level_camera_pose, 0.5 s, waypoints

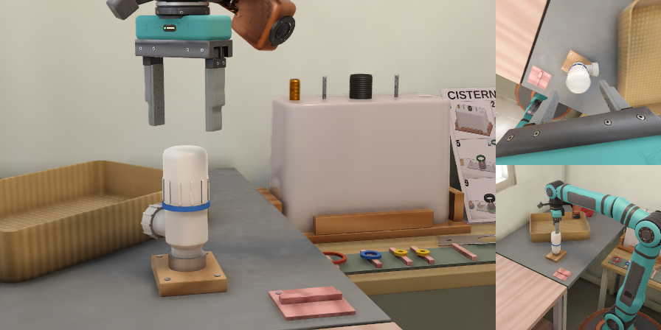R -76 122 911, 0 100 0, -83 0 56, 76. Camera 326, 0 19 98, 100 0 0
R481531478500600500417500556076

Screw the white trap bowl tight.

R481522478500600500417500556076
